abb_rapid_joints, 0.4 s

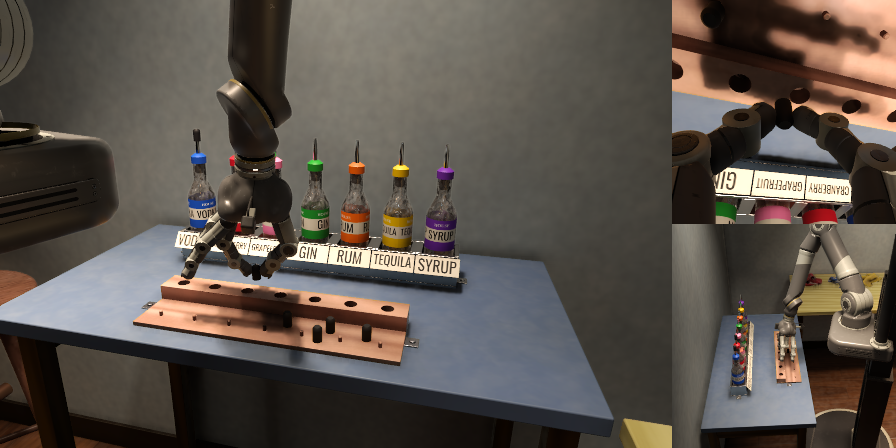R joints 48 39 34 141 -95 9 -52, 424 -32 90, 17 18 -97, -51 86 7, 10, tips 0 -18 176, 30 106 171, 0 16 178, -30 106 171. Torso joints 876. Camera -139 -516 406, 82 48 -31, 51 -86 1
MoveAbsJ [47.9,39.4,34.3,140.5,-94.7,9.1,-51.6], vmax, fine, tool0;
g_MoveTo 10.4;
Set_thumb [0.0,-17.8,175.6];
Set_index [30.3,105.5,170.6];
Set_middle [0.0,16.0,178.0];
Set_ring [-30.3,105.9,170.7];
Set_torso [876.2];

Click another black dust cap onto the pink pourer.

MoveAbsJ [59.1,41.6,52.8,136.6,-71.3,24.1,-83.4], vmax, fine, tool0;
g_MoveTo 0.0;
Set_thumb [0.0,-14.1,174.3];
Set_index [30.3,106.4,169.8];
Set_middle [0.0,9.6,176.0];
Set_ring [-30.3,108.9,169.1];
Set_torso [875.3];
